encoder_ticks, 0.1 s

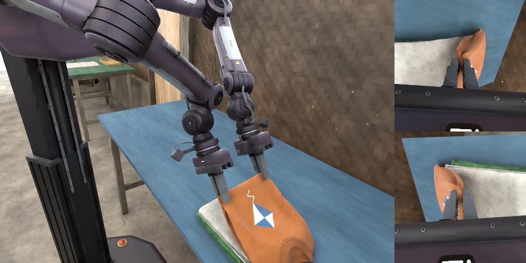R joints 73 -5 -122 69 -69 -37 114, 496 -24 140, 47 -29 -84, -72 43 -55, 8. L joints 76 32 -124 82 -15 -16 13, 579 111 143, 47 -28 -84, 71 -44 55, 8. Torso joints 929. Base. Camera 613 -517 568, -33 84 -43, 93 37 1
2878,1986,654,2834,1268,1630,3345,8,2917,2409,634,2976,1879,1866,2199,8,929,0,0,2048

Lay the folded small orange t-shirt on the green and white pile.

2862,1967,652,2822,1254,1617,3361,8,2908,2426,626,2993,1902,1853,2185,8,929,0,0,2048
